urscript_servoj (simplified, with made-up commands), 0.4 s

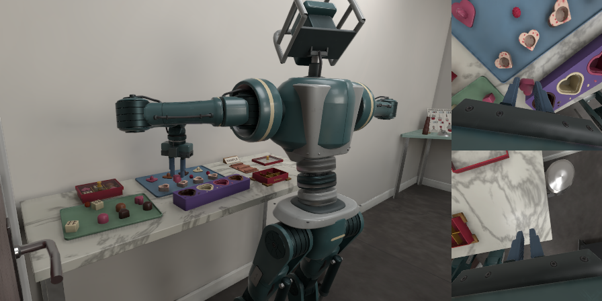R joints 55 83 -59 115 -94 88 23, 365 -396 1000, 0 1 -100, 14 -99 -1, 13. L joints 84 77 -96 122 82 -80 3, 358 327 967, 0 0 -100, -69 -73 0, 30. Torso joints 465. Base. Camera -606 690 1331, 83 -50 -25, -51 -86 3
right: servoj([0.9560, 1.4568, -1.0236, 2.0150, -1.6490, 1.5382, 0.4007])
right: rq_move(225)
left: servoj([1.4596, 1.3423, -1.6776, 2.1366, 1.4292, -1.4005, 0.0510])
left: rq_move(186)
set_torso([0.465])
set_base([0.000, 0.000, 0.0000])

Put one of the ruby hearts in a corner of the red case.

left: servoj([1.4377, 1.1171, -1.6542, 2.1745, 1.4110, -1.4280, 0.0025])
left: rq_move(187)
set_base([0.000, 0.000, 0.0001])
